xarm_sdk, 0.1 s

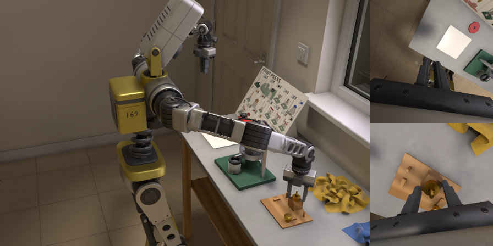R 486 -371 61, 0 0 -100, 72 -69 0, 46. L 370 335 322, 0 0 -100, 33 -94 0, 12. Base. Camera -305 -1435 1074, 27 83 -48, 95 -31 -1
right.set_servo_cartesian([486.1, -370.9, 60.8, 179.9, -0.1, 46.1])
right.set_gripper_position(353)
left.set_servo_cartesian([369.9, 335.0, 322.3, 180.0, 0.1, 19.4])
left.set_gripper_position(96)
base.move(0.0, 0.0, 0.0)

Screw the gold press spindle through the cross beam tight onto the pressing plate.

right.set_servo_cartesian([486.1, -371.1, 60.6, 179.9, -0.1, 46.1])
right.set_gripper_position(44)
left.set_servo_cartesian([369.6, 334.8, 322.4, 180.0, 0.1, 19.4])
